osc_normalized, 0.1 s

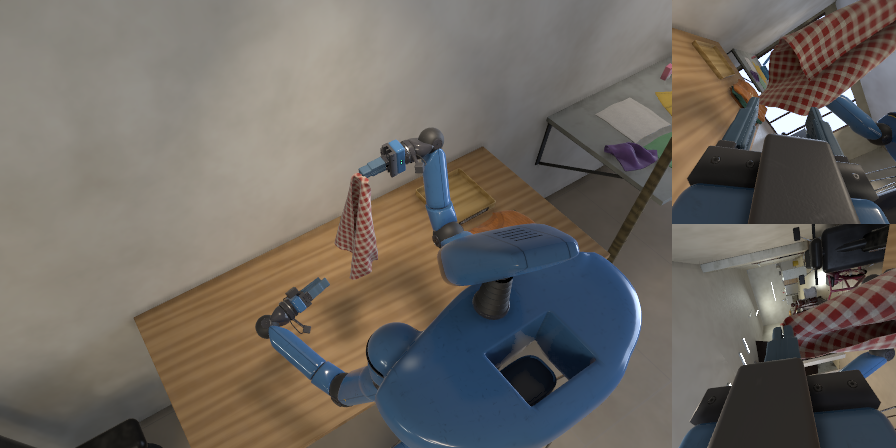R 579 -36 1586, 9 99 -11, -1 -11 -99, 2. L 562 142 1193, 13 -98 13, -65 1 76, 64. Base. Camera -371 619 2741, 55 -32 -77, -54 -84 -3

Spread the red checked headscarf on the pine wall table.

[0.000, -0.005, 0.032, 0.014, 0.004, 0.002, 0.91, 0.013, -0.036, 0.024, -0.083, 0.054, -0.037, -0.37, 0.000, 0.000, 0.000]
